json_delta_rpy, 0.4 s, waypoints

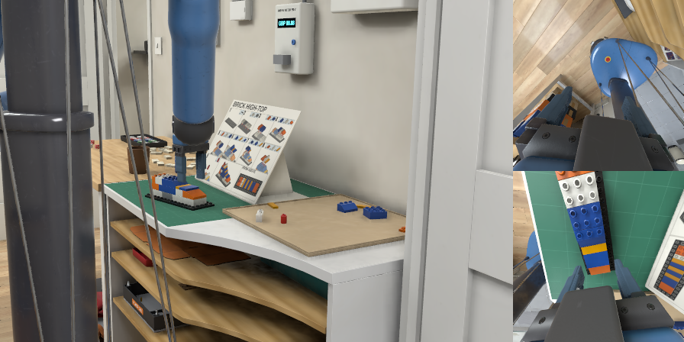R 497 4 84, 0 0 -100, 91 -42 0, 58. L 134 225 100, -9 -1 -100, 0 -100 1, 94. Base. Camera -1097 -796 451, 92 35 -19, 36 -93 1

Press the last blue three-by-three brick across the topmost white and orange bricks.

{"right": {"position": {"x": 12.3, "y": -145.1, "z": 7.4}, "rotation": {"roll": 0.3, "pitch": -0.1, "yaw": -9.1}, "grip": 0.65}, "left": {"position": {"x": 0.1, "y": -0.2, "z": -0.1}}, "base": {"forward": -0.1, "left": 0.0, "turn_left": 0.0}}
